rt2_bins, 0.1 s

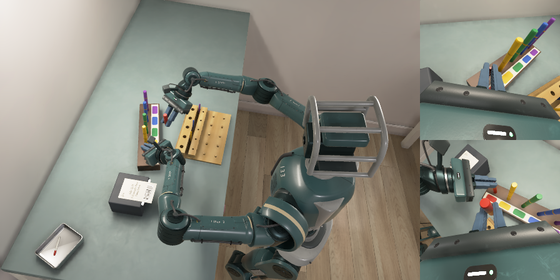R 616 68 208, 10 64 -77, 99 -14 1, 14. L 646 169 122, 86 -12 -50, -14 -99 0, 6. Base. Camera 42 701 1219, 30 -53 -80, -81 -58 7

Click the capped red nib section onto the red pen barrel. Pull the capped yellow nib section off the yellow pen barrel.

0 128 128 128 128 128 128 255 128 128 128 128 128 128 185 128 128 128
